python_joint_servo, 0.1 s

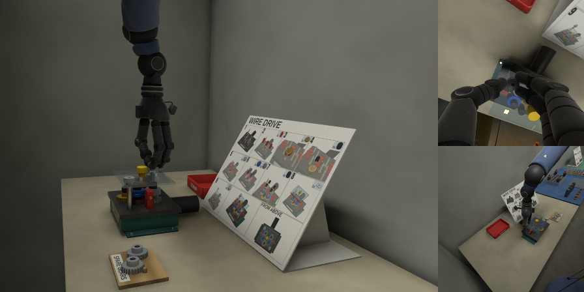R joints 130 21 -127 123 -53 20 -103, 616 -56 136, 0 -1 -100, 33 -94 1, 14, tips 0 -19 176, 15 17 177, -15 19 177. Torso joints 606. Camera 340 -1029 323, 44 89 -14, 90 -44 3
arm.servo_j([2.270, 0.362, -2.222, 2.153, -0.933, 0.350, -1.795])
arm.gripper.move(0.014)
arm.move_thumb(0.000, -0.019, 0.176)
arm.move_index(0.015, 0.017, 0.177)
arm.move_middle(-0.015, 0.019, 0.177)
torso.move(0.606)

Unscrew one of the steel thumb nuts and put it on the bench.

arm.servo_j([2.297, 0.346, -2.258, 2.154, -0.890, 0.370, -2.234])
arm.gripper.move(0.000)
arm.move_thumb(0.000, -0.009, 0.172)
arm.move_index(0.015, 0.008, 0.174)
arm.move_middle(-0.015, 0.010, 0.175)
torso.move(0.604)
